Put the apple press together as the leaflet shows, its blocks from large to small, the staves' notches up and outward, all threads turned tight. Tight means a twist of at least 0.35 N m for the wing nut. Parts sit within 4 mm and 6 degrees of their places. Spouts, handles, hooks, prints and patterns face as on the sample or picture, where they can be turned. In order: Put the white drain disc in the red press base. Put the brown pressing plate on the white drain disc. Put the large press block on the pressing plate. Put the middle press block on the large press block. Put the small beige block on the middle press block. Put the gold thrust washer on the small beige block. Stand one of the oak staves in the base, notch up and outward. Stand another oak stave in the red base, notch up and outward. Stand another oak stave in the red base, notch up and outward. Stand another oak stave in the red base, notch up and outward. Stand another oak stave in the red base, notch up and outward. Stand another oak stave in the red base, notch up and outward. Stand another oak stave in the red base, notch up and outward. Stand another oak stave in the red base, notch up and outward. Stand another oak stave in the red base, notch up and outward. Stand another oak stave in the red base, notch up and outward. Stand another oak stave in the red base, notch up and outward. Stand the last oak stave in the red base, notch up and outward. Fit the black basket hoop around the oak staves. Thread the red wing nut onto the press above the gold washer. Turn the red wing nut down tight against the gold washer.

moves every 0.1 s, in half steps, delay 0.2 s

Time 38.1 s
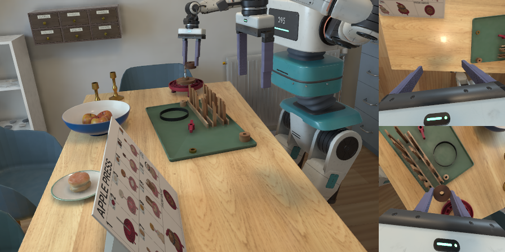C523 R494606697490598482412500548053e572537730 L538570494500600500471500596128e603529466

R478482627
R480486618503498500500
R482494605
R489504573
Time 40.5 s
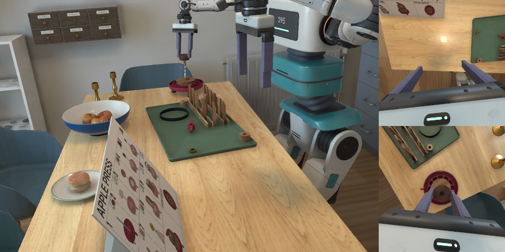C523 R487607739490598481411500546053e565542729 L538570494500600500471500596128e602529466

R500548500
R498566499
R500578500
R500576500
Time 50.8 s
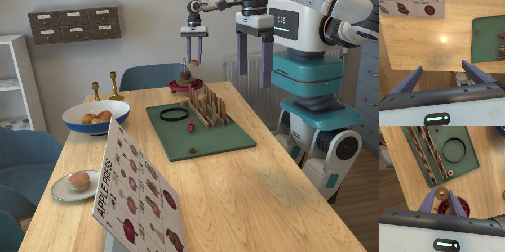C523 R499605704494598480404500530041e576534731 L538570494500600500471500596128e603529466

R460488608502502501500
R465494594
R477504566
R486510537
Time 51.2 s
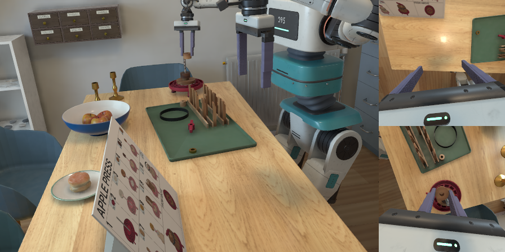C523 R490601729494598479405500530041e568539730 L538570494500600500471500596128e603529466

R492508517
hold
hold
hold
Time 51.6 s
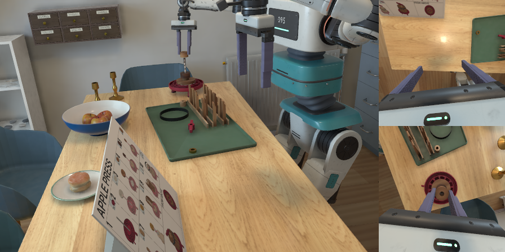C523 R487603739493598480405500530041e562544729 L538570494500600500470500596128e603529466

hold
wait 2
R500506500498500499500
R502512501
R500516500
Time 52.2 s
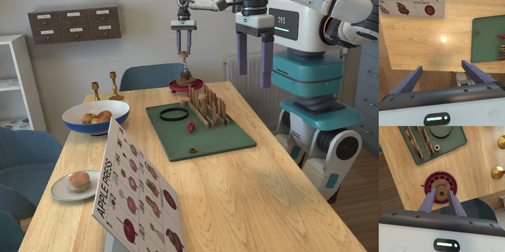C523 R487603739493598480405500530041e562544729 L538570494500600500470500596128e603529466

R500514500
R500508500
hold
hold
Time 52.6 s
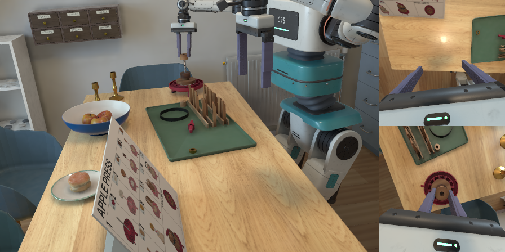C523 R487606739494598480405500530041e562544729 L538570494500600500471500596128e603529466

R500514500
R500530500
R500554500
R500568500
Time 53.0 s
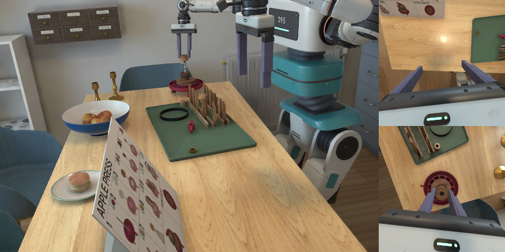C523 R487607739494598480405500530041e562544729 L538570494500600500471500596128e603529466

R500564500
R500548500
R500530500
R498516499
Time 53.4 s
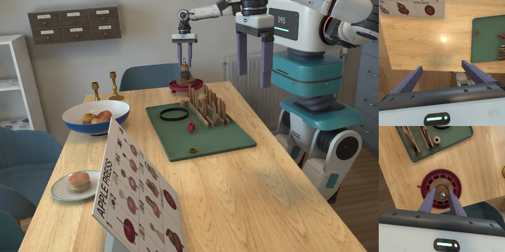C523 R487620739494598480405500530041e561545729 L538570494500600500471500596128e603529466

R500508500
R500502500501500498516
hold
hold
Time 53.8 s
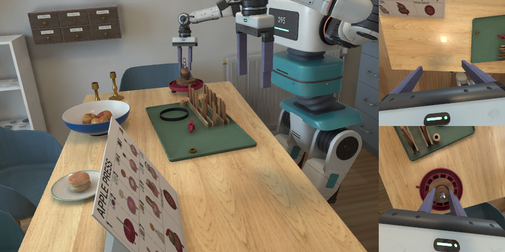C523 R487624739494598480405500530041e561546728 L538570494500600500470500596128e603529466

hold
hold
hold
R500486500
R500468500
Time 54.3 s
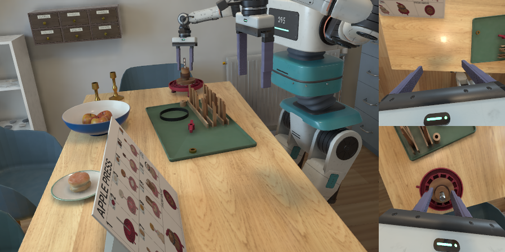C523 R487624739494598480405501530057e561546728 L538570494500600500470500596128e603529466

R500440500
R498418496500502500500
R487418475500516500500
R474438449500532500500
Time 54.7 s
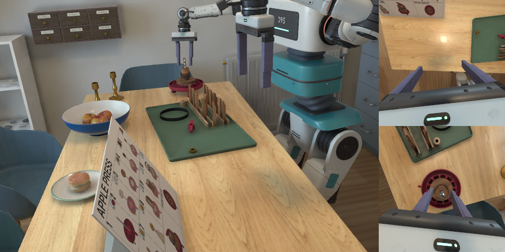C523 R487615739494598480405501530057e561545729 L538570494500600500470500596128e603529466

R465488425500548500500
R463538408499560502495
R470566401499564502500
R479574403499562502500
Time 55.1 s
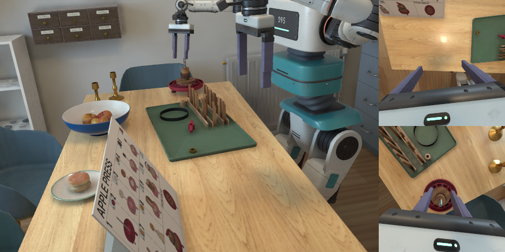C523 R481607726489598483417500555057e562544729 L538570494500600500470500596128e602529466

R489578403497562500500
R499578403497562500500
R508578405499560502500
R515578408499558502500
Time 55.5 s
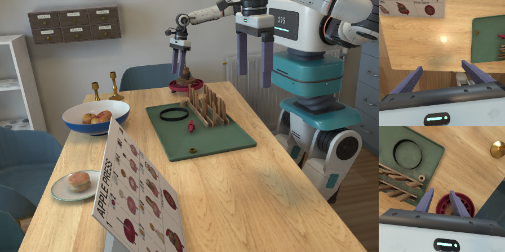C523 R477623705482598490451500587052e562545729 L538570494500600500471500596128e602529466

R520570419500554500500
R521562433498544499500
R517548455497530500500
R511532476499518502500
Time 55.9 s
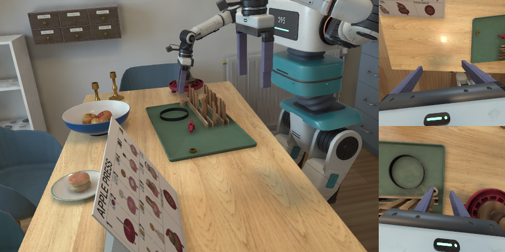C523 R480639686479598498489499599052e556552727 L538570494500600500471500596128e602529466

R506514489500508500500
R502504497
hold
hold
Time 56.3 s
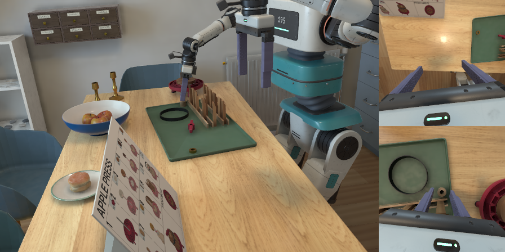C523 R482645681479598500501500600052e553557725 L538570494500600500471500596128e603529466

hold
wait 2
R500514500
R500526500
R502532501e491504495
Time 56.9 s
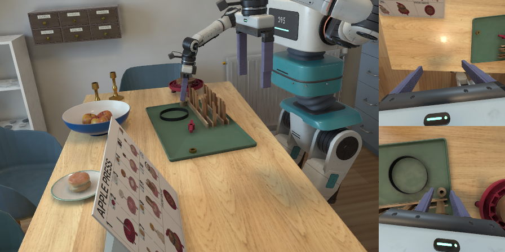C523 R482645682479598500501500600052e553557725 L538570494500600500470500596128e603529466

R499528502
R499516502
hold
R500500500
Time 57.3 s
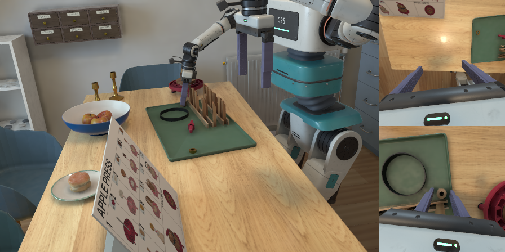C523 R482651682479598500501500600052e552558724 L538570494500600500470500596128e602529466

R500498500500500500460
R500500500500500500460
R500500500500500500460
hold
R500500500500500500460
R500500500500500500470
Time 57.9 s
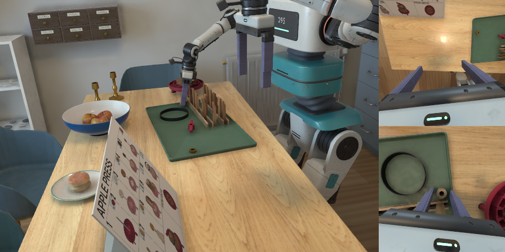C523 R482651682479598500501500600051e552558724 L538570494500600500470500596128e602529466

hold
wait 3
R500484500
R499464502
R496436505
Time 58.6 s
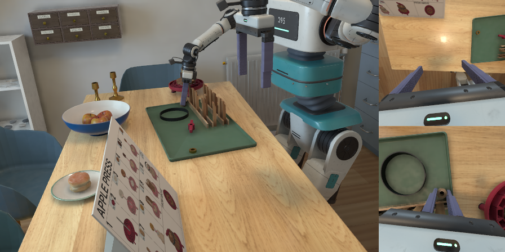C523 R482651682479598500501500600030e552558724 L538570494500600500471500596128e602529466

R493412515
R485400542501498498500
R478404571
R477412591498498499500
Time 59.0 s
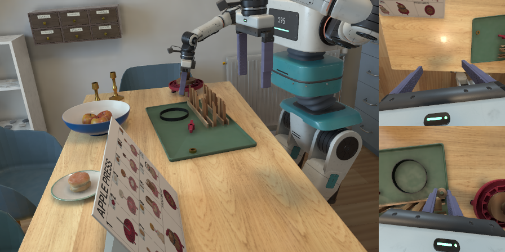C523 R481635684479598500501500600030e555554726 L538570494500600500470500596128e602529466

R483420601
R491426607500498500500
R501432610502496501500
R514434609
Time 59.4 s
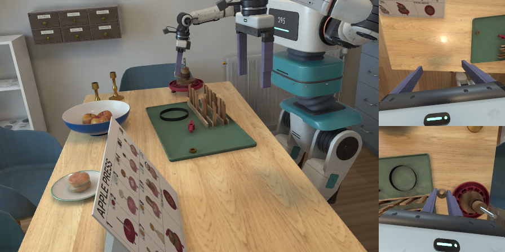C523 R477617704480598499499501600030e561546728 L538570494500600500471500596128e602529466

R527438609502498501500
R535452603501498498500
R537470589501498498500
R529496560
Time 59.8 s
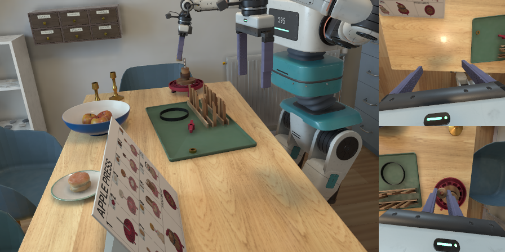C523 R481603728479598499497500600030e569539730 L538570494500600500471500596128e602529466

R517514531
R506514512
hold
hold
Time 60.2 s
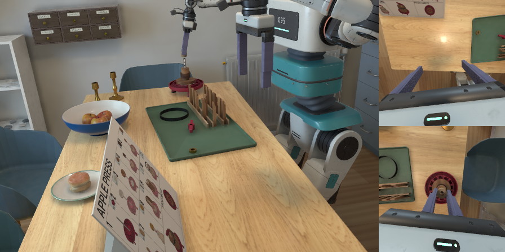C523 R486602739479598499496500600030e575535730 L538570494500600500470500596128e602529466

hold
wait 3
R498506499
R500514497499498502500
R500518497
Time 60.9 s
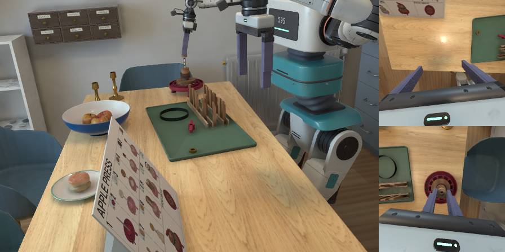C523 R486603740479598499496500600030e575535730 L538570494500600500470500596128e602529466

R500518500
hold
R500504500
hold
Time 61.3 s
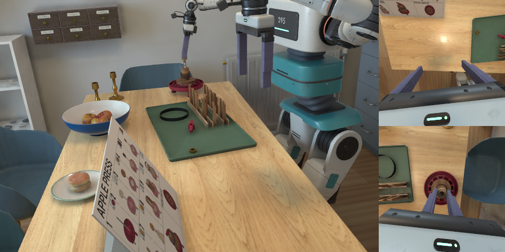C523 R486606739479598499495500600030e575535730 L538570494500600500471500596128e602529466

hold
R500516500
R500534500
R500546500
R500550500
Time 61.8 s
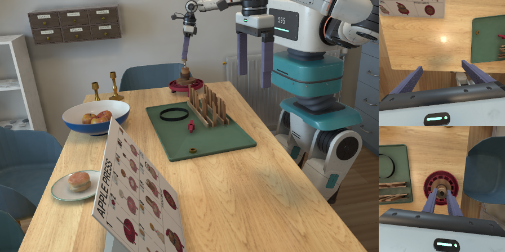C523 R486609739479598499495500600030e575535730 L538570494500600500471500596128e602529466

R500538500
R500522500
R500508500
R500504500500500500516
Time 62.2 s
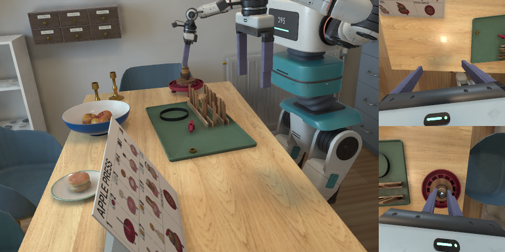C523 R486618739479598499495500600030e574536730 L538570494500600500471500596128e602529466

hold
hold
hold
hold
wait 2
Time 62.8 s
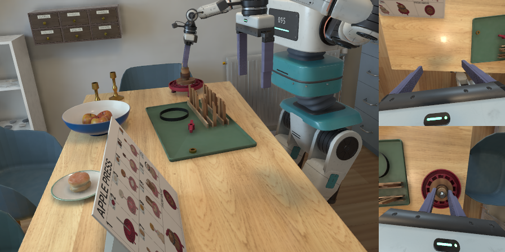C523 R486618739479598499495500600046e573536730 L538570494500600500470500596128e602529466

hold
hold
R500482500
R500462500
R500430497e509500502
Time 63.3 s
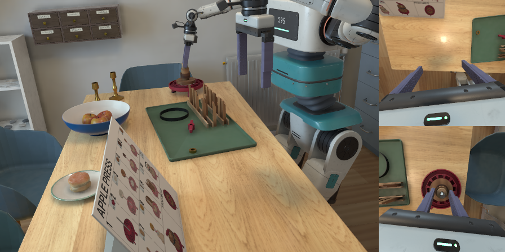C523 R486618739479598499495500600046e573536730 L538570494500600500470500596128e602529466

R500410487501502498500
R503424447500510497500
R505456402501518496503
R504492377501522496500
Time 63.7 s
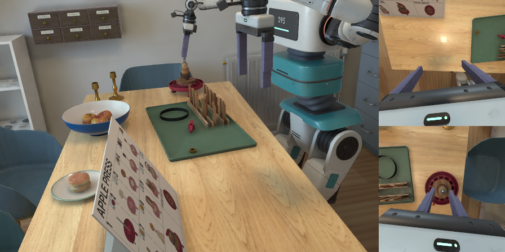C523 R486602737479598500497500600046e575536731 L538570494500600500471500596128e602529466

R505518370498522496500
R505532370496522495500
R506536371496522495500
R506536371498522496500
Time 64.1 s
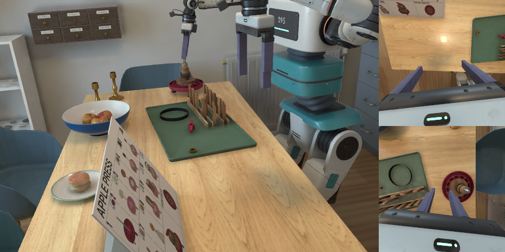C523 R487602711482598503513500599049e572536730 L538570494500600500470500596128e602529466

R505536372498522496500
R505536372498524496500
R503536371496524495500e408580452
R505536370496522495500
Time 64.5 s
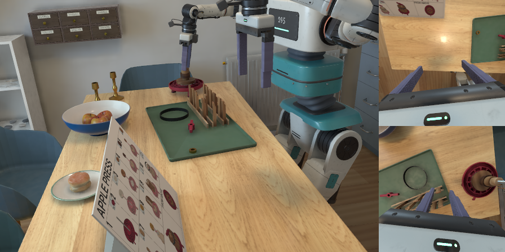C523 R488609683486599505529500596049e558548728 L538570494500600500471500596128e602529466

R505534370498522496500
R506536371498524496500
R506536371498524496500e424550409
R505536370495522496500e430518411
